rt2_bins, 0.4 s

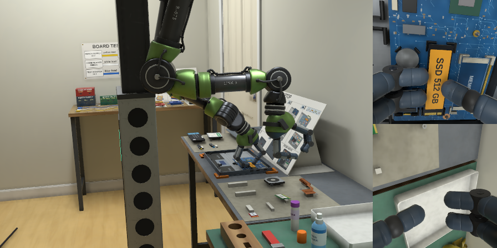R 346 -298 972, 55 -16 -82, 83 5 55, 18, tips 0 -18 129, 12 17 131, -12 17 131. L 327 116 816, 11 -1 -99, 99 0 11, 12, tips 0 15 131, 12 -14 130, -12 -14 130. Base. Camera -182 -1409 1327, 16 97 -20, 98 -17 -4

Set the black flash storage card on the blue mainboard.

0 128 128 128 128 128 128 218 128 128 128 128 128 128 128 128 128 128 128 128 128 128 128 218 128 134 130 128 123 129 128 123 129 128 128 128
